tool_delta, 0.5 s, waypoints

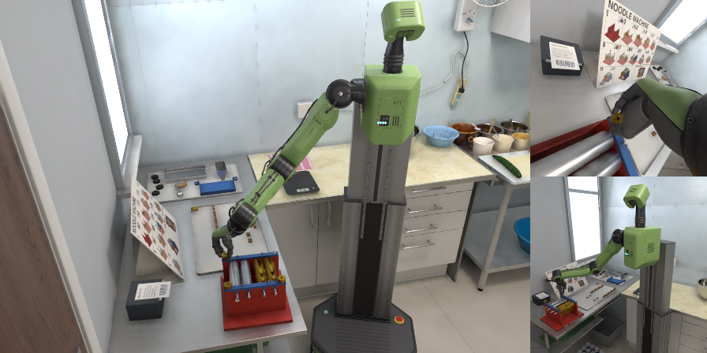R -173 971 1182, 3 100 -2, -77 4 64, 18, tips 15 28 125, 23 61 125, 6 61 125, -10 43 56. Base. Camera 1973, -2 49 87, 100 3 0

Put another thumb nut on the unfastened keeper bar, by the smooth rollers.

R500499500500500500514t500491500i500510500m500511500r500499502 B500500500
